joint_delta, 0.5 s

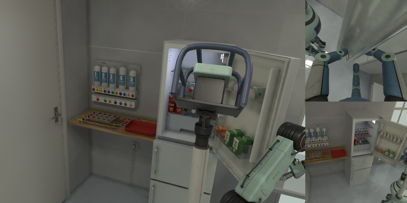R joints 72 35 90 38 102 -59, 258 -333 233, 35 77 -54, 91 -41 0, 46, tips 0 -31 147, 27 16 146, -27 16 147. Torso joints 317. Base. Camera -666 479 925, 94 -14 -31, -13 -99 7

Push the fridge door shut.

R482475542510478500501t500499499i500500500m499500501 B500500500
